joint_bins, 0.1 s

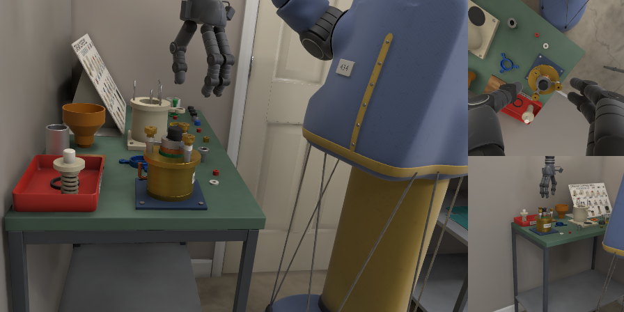R joints 131 23 -112 117 -69 31 81, 625 -18 260, 0 0 -100, -21 98 0, 88, tips 0 -56 177, 15 55 178, -15 54 178. Torso joints 626. Camera 1015 742 400, -53 -78 -33, -85 52 13

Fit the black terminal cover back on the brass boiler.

131 129 132 132 127 132 132 150 128 128 128 128 128 128 128 128 128 127
